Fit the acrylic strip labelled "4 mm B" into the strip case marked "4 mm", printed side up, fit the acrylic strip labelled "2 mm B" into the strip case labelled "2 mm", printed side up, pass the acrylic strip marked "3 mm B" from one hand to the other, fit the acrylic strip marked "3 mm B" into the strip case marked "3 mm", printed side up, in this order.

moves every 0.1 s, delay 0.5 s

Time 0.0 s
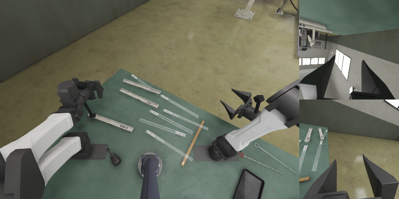C555 R593626346447524581568456558075 L427630365510522597401493512075

hold
L503501501499502501500
L507502504499506502500
L513503506498511504500
L519504508497516506500
L521504510496519507500
L523505510495520508479
L523505510495520508500
L523506509495519507476
L522506509495519507500
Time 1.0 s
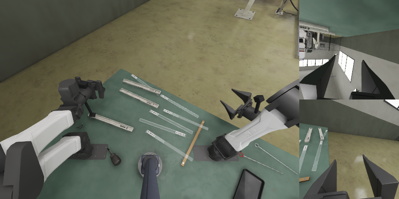C555 R593626346447524581568456558075 L430631367519525595403490522075

L523506509495520507500
L523505509496520508500
L522506509495520508500
L522506508495519508500
L522506508495519507500
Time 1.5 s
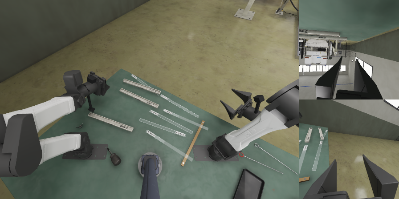C555 R593626346447524581568456558075 L441632372544534583417481552038

L522506508495520507500
L522506509495520507500
L522505509495520508500
L522505508495520508500
L522505508496520507500
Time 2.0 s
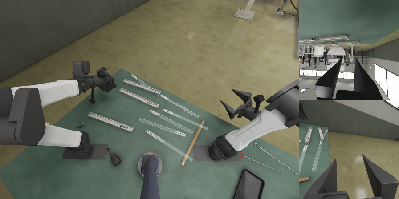C555 R593626346447524581568456558075 L451635377562546563440476576038

L521506507496519507500
L521506508495520507500
L520505508495520508500
L520505508495520508500
L520506507495520508500
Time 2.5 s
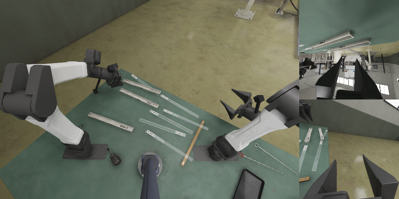C555 R593626346447524581568456558075 L461637381572558538471477593038

L520508508495520507500
L519508508496519507500
L519509508496519508500
L518511508495519508500
L515512506496516507500
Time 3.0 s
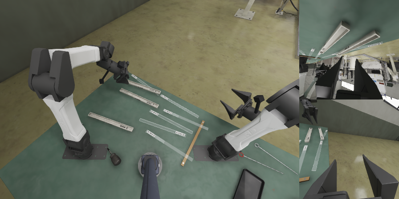C555 R593626346447524581568456558075 L471639385572569510504482598038

L511512504497512505500
L506509502498508503500
hold
hold
hold
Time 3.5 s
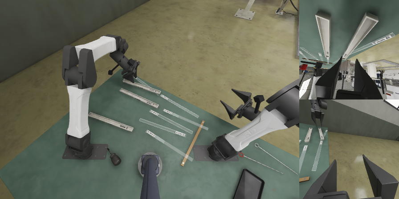C555 R593626346447524581568456558075 L480644390562577484536490593038

L501505498
L502511497
L502516496
L502518497
L501516498
L499511500
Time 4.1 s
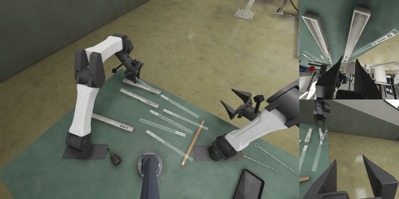C555 R593626346447524581568456558075 L483646390558578477544494589038

L499506501
hold
hold
hold
L499501500500500500479
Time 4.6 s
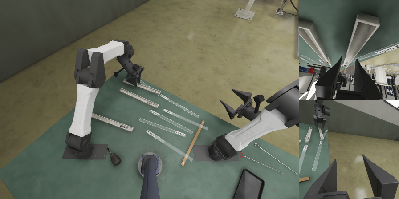C555 R593626346447524581568456558075 L484654389558578476545494589038

hold
hold
hold
hold
L500500500500500500494
hold
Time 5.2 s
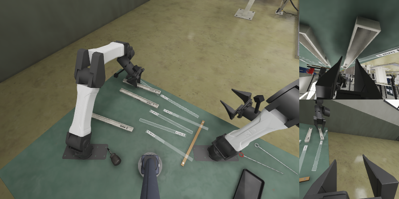C555 R593626346447524581568456558075 L483655389558578477544494589029

L500500501
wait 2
L500497499500501500500
L499494497500502500500
L495495493500506501500
L494497490501510502500
L495501491501509501500
L495506494501506501500
L498507497
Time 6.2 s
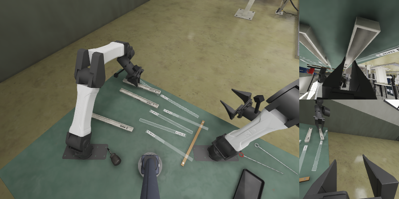C555 R593626346447524581568456558075 L483654389558578476545494589021

L499506499
L500503500
hold
L500502500500500500500
hold
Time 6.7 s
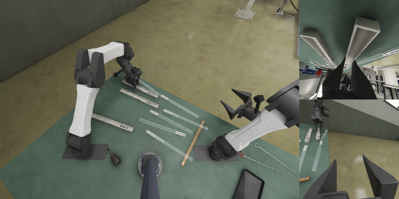C555 R593626346447524581568456558075 L481655385553580471555494583021

hold
L500502501500500500517
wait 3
L500498500
L500494500
L501487499
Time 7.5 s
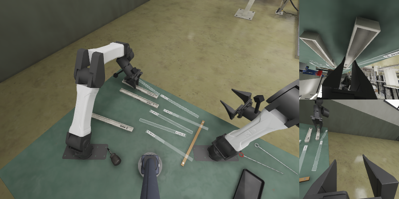C555 R593626346447524581568456558075 L481656385553579470555495583032

L502478497
L503474495
L503476493
L503482494
hold
L501496499
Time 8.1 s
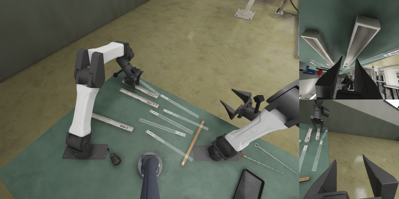C555 R593626346447524581568456558075 L481654385553579470555494583038

hold
hold
L508496489500499500500
L516494478500498499493
L524494465499497499500
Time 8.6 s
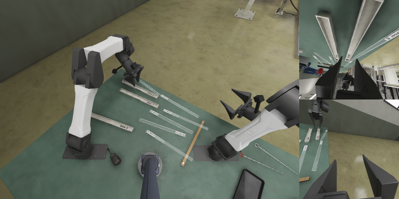C555 R593626346447524581568456558075 L482645383553580470555494583038

L530495456499497499500
L534495451500496499500
L535497449500496499500
L535497448500496499500
L535498448499496500500
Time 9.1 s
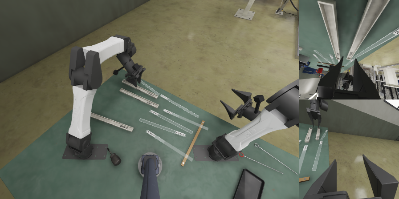C555 R593626346447524581568456558075 L486643378554579471554494584031

L535499449499496500500
L535501449499496500500
L534502449500496499500
L534504448500496499500
L533505451500496499500
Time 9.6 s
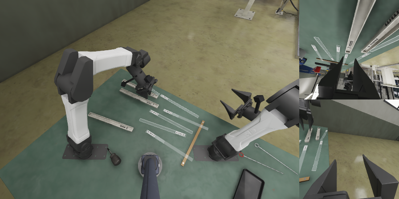C555 R593626346447524581568456558075 L502641354557578474548494587031

L533507452500497499500
L530509456499497499500
L525511463499497499500
L517512474
L510511485500499500500
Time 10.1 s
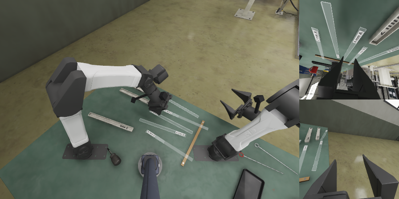C555 R593626346447524581568456558075 L519642330559578477543494590031

L504507494
L502504498
hold
L500501500
hold
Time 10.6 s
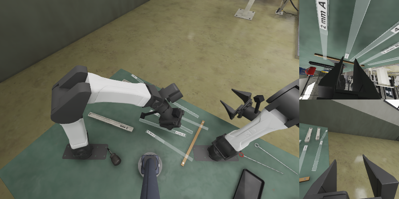C555 R593626346447524581568456558075 L531647313561577479539495592031

L501503499
L502506498499499499500
L503510497
L503512496499500498500
L502512498
L501510500
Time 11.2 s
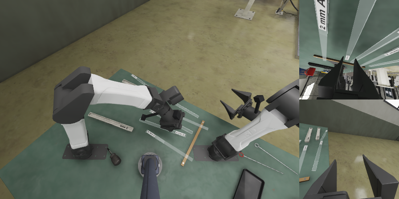C555 R593626346447524581568456558075 L531648312560577479539495592031

L500506500
hold
L500503500500500500469
hold
hold
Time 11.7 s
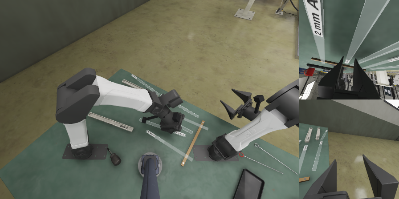C555 R593626346447524581568456558075 L532653311562575478538495592031

hold
hold
hold
L499501500
L498496500
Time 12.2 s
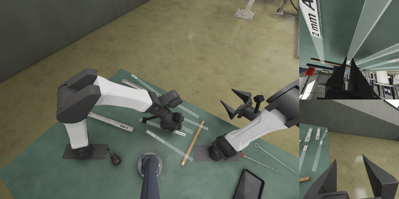C555 R593626346447524581568456558075 L533653311563575478538495592014

L498489499
L499481499
L500479501
L500482501
L500488500
L500493500
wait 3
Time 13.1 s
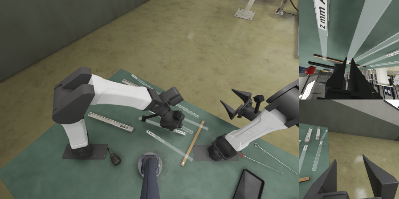C555 R593626346447524581568456558075 L532648311562575478538495592014

L495496510501501500500
L489493522501502500500
L482492535501503500500
L477492544500504501500
L474493550500505501500
L473495552501505501500
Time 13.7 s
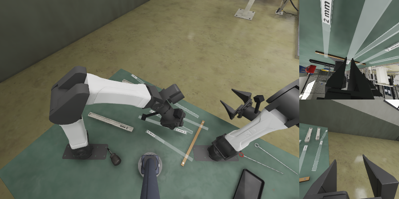C555 R593626346447524581568456558075 L532645311562575478538495592014

L473498553501504501500
L473499553500505500500
L473501552500505500500
L472502552500505501500
L472503552501504501500
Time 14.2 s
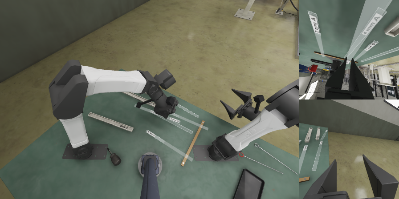C555 R593626346447524581568456558075 L524641328560576476543494590014

L473505550500504501500
L476508544500504501500
L480510537500504501500
L486510524
L491509515
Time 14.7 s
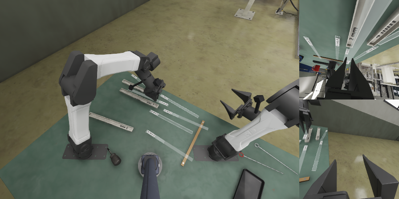C555 R593626346447524581568456558075 L511641353558577472550494586014

L495507507
L497505503
L498504502
L498504501
L498503501
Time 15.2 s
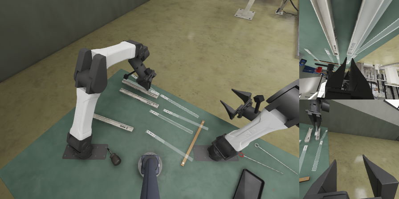C555 R593626346447524581568456558075 L501645372555578470555493583014

L499503501
hold
hold
hold
hold
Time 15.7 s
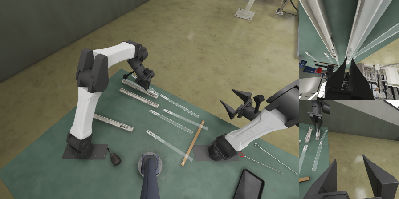C555 R593626346447524581568456558075 L499647374555578470555494583014

L500501500500500499500
hold
L500501500499501498500
hold
L501500500499500498500
L501501500499500498500
L501501500499500498500
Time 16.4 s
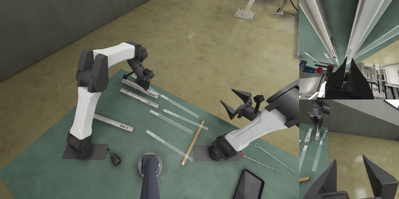C555 R593626346447524581568456558075 L498648375555578470555494583014

L500501500499500498500
L500501499499500498500
hold
L501502500499500498500
L500503501
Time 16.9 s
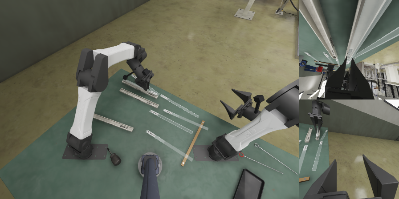C555 R593626346447524581568456558075 L498649375557576468555494583014

L499505501
L497506502500500500500
L495507503
L495506503
L497505502
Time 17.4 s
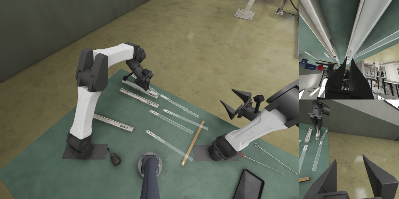C555 R593626346447524581568456558075 L498649374559574467555493583014

hold
hold
hold
L500501501501500500518
hold
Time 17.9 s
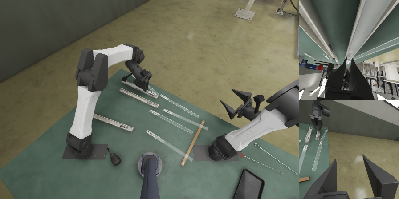C555 R593626346447524581568456558075 L497652376559574467555493583014

hold
hold
L500497500500500500500
L500493500
L500486499
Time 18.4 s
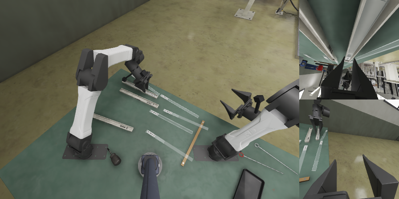C555 R593626346447524581568456558075 L497652376559574467555493583032

L498478497
L497474496
L497475495
L497482497
hold
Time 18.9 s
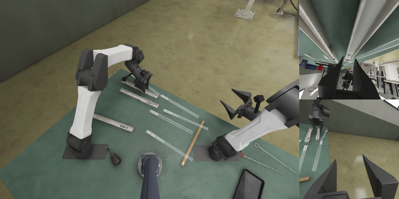C555 R593626346447524581568456558075 L497651376559574467555493583032

hold
hold
L510498492
L521499482500500501500
L534500472
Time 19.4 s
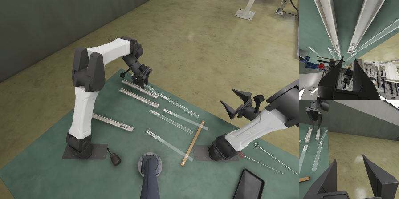C555 R593626346447524581568456558075 L496641374559574467555493583032

L543500465501499502500
L547499461502498502500
L548500460501498502500
L549500458501499502500
L549499459501499502500
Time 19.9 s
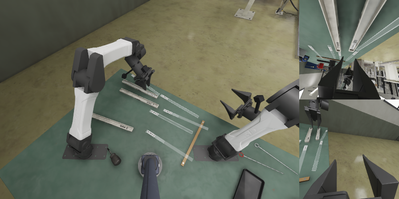C555 R593626346446524581568456558075 L501641370558574467555494583032

L549500459501498502500
L548501459501498502500
L549503458501499502500
L549504459501499502500
L545507463501499502500
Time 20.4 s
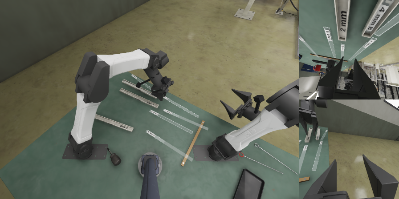C555 R593626346447524581568456558075 L524641351557577470553494584032

L538509469501498502500
L528510478
L518510486
L509507493
hold
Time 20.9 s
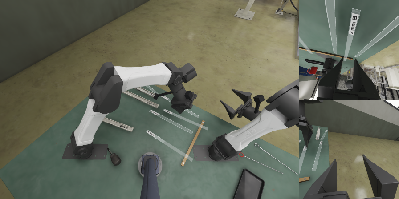C555 R593626346447524581568456558075 L547642332555579473551494586032

hold
hold
L501505501
L501510501
L501515500
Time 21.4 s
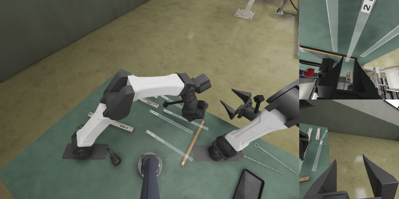C555 R593626346447524581568456558075 L557645324554580474550494586032

L501517501500499501500
L501515501
L501510500500500500500
L500505501
hold
hold
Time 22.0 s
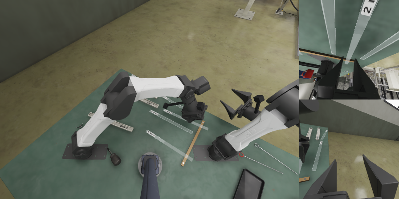C555 R593626346447524581568456558075 L557649324554580474550494586032

L500501500500500500468
hold
hold
hold
hold
hold
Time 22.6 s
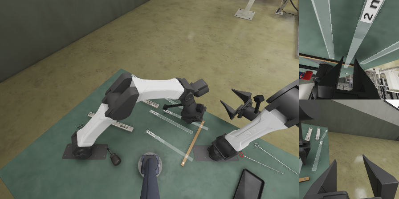C555 R593626346447524581568456558075 L557653324554580474550494586032

L500499500
L500492500
L500484501
L500477501
L500476501
L500483500
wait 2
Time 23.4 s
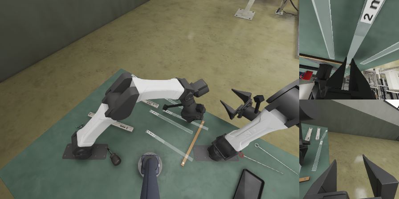C555 R593626346447524581568456558075 L557652324554580474550494586014

hold
L489496507
L476495514
L462494521501500501500
L453494526
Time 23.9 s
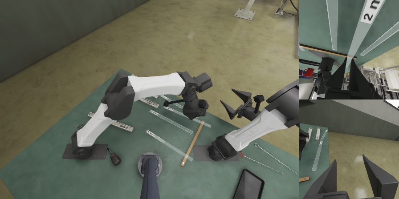C555 R593626346447524581568456558075 L557644324554580474550494586014

L448495529501500501500
L446497531
L445498531501500501500
L445499530501501501500
L445501530
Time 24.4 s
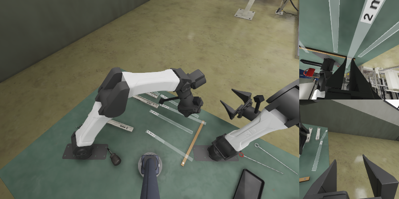C555 R593626346447524581568456558075 L549643329554580474550494586014

L446503530500500501500
L447505530501500502500
L450506527
L457507522
L467509517
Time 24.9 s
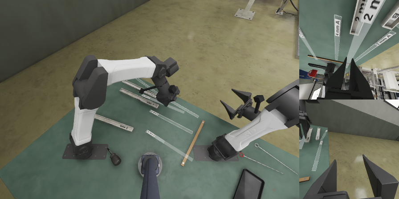C555 R593626346447524581568456558075 L524641343552582476550493586014

L480509511500500500500
L489507506
L495505502
L497504502
L498504501
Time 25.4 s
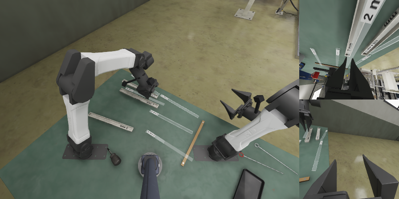C555 R593626346447524581568456558075 L500644357550583477551493586014

L498504501
L499504501
L499503501
hold
hold
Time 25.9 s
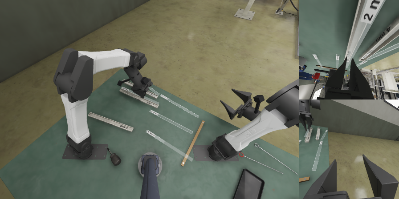C555 R593626346447524581568456558075 L494647360550583477551494586014

hold
hold
L501500500499500499500
L501501500499500498500
L501501500499501497500
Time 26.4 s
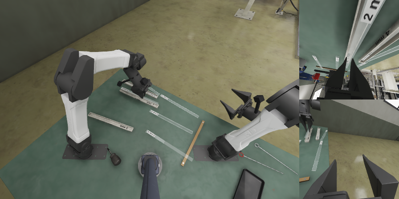C555 R593626346447524581568456558075 L493648361550584477550494586014

hold
L500500500499500497500
L500500500498500497500
hold
L500501500499501498500
L500501500499500497500
L500502499
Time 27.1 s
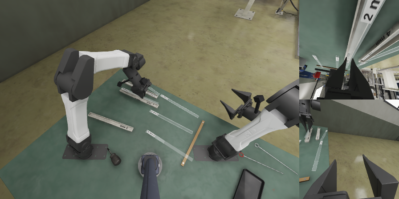C555 R593626346447524581568456558075 L493648361552582476551493586014

L500504500499500498500
L498506501
L496507502
L496507502
L497505502
